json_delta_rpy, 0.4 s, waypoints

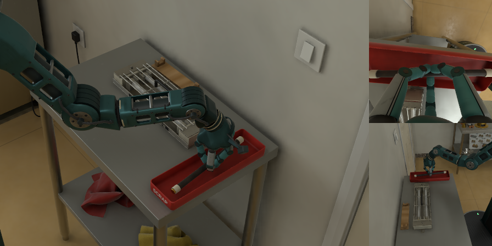R 416 -412 45, -1 0 -100, -76 65 1, 9, tips 0 -7 151, 7 4 148, -20 12 153. Base. Camera -585 -931 1228, 63 38 -68, 55 -83 4

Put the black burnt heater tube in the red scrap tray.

{"arm": {"position": {"x": 0.5, "y": 0.0, "z": -23.7}, "rotation": {"roll": -0.5, "pitch": -0.5, "yaw": 0.0}, "grip": 0.00, "thumb": {"thumb_x": 0.0, "thumb_y": 9.5, "thumb_z": -5.1}, "index": {"index_x": -4.0, "index_y": -3.0, "index_z": -2.3}, "middle": {"middle_x": 15.9, "middle_y": -9.4, "middle_z": -7.4}}}
